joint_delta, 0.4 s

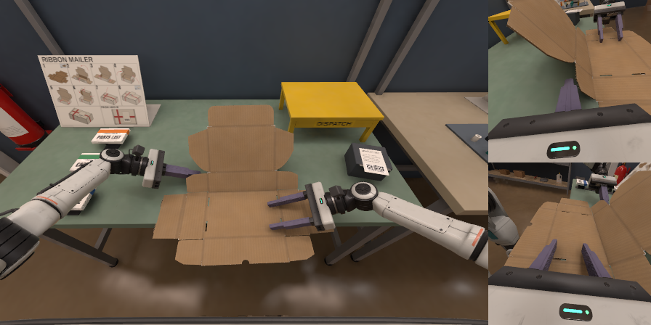R joints 34 50 -67 87 130 -48 82, 401 -91 19, 0 89 -46, 100 0 0, 64. L joints 42 36 -50 50 123 -68 80, 553 173 27, 15 -87 -47, -99 -17 0, 0. Torso joints 393. Base. Head 0 50. Camera 145 0 578, 65 0 -76, 0 -100 0

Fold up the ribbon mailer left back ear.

R502498483495472513510500 L397631529744512594585501 T499 B500500500 E500500
